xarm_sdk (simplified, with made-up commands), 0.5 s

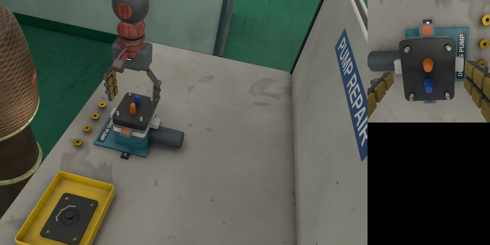R 524 -194 164, 0 0 -100, -93 36 0, 111. Camera 524 -852 737, 16 69 -71, 99 -13 10
arm.set_servo_cartesian([524.3, -193.6, 163.9, -179.9, 0.1, -111.1])
arm.set_gripper_position(718)

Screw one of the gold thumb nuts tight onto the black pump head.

arm.set_servo_cartesian([457.8, -202.9, 192.8, -179.9, 0.0, -111.0])
arm.set_gripper_position(430)
